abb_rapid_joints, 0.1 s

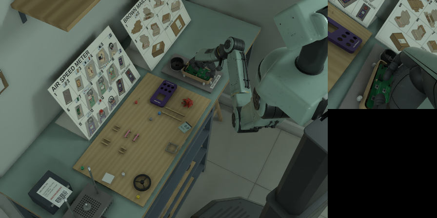R joints 34 20 84 30 -81 -51, 620 -233 833, 1 2 -100, 95 31 2, 20, tips 22 29 129, 23 83 130, 8 53 89, -13 48 80. Torso joints 665. Base. Camera -284 667 2288, 47 -35 -81, -61 -79 -1
MoveAbsJ [34.5,20.4,84.1,30.0,-81.1,-50.9], vmax, fine, tool0;
g_MoveTo 20.0;
Set_thumb [22.0,29.0,129.0];
Set_index [22.6,83.3,130.3];
Set_middle [7.9,52.9,89.3];
Set_ring [-13.3,48.2,79.8];
Set_torso [664.6];
Set_base [0.0,0.0,0.0];

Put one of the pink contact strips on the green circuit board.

MoveAbsJ [30.6,16.5,90.1,28.1,-80.8,-46.1], vmax, fine, tool0;
g_MoveTo 7.2;
Set_thumb [22.0,38.0,129.0];
Set_index [23.6,73.3,131.2];
Set_middle [7.9,52.8,88.9];
Set_ring [-13.5,48.5,79.4];
Set_base [0.2,0.0,0.0];
